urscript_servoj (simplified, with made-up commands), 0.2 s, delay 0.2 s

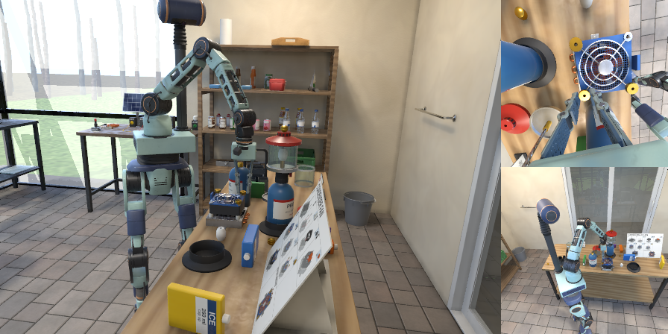R joints -45 45 -18 99 19 39 41, 464 273 123, 0 0 -100, -40 -92 0, 24. Torso joints 445. Base. Camera 1715 -202 573, -90 36 -26, 37 93 3
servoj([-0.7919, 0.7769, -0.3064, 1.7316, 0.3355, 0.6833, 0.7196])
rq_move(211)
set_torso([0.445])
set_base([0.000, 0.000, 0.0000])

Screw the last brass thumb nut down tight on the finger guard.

servoj([-0.7934, 0.7763, -0.3084, 1.7319, 0.3371, 0.6844, 0.7262])
rq_move(183)
set_base([0.000, 0.000, 0.0001])
